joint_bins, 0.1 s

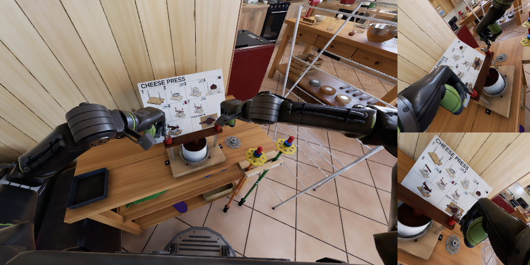R joints 90 44 -94 119 44 -61 66, 506 -84 204, 20 6 -98, 91 37 21, 0, tips 21 44 80, 17 47 124, 6 43 75, -10 40 66, -22 39 59. L joints 47 48 -37 142 47 -89 45, 407 134 242, 20 -9 -98, -89 39 -22, 0, tips 21 -44 80, 17 -48 125, 6 -44 75, -10 -40 66, -22 -39 60. Torso joints 436. Base. Head 2 49. Camera 102 2 602, 66 2 -75, 3 -100 0

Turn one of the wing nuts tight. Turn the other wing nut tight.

128 130 128 127 129 130 126 0 128 128 128 128 128 128 128 128 128 128 128 128 128 128 128 128 128 128 128 128 128 128 0 128 128 128 128 128 128 128 128 128 128 128 128 128 128 128 128 128 128 128 128 128
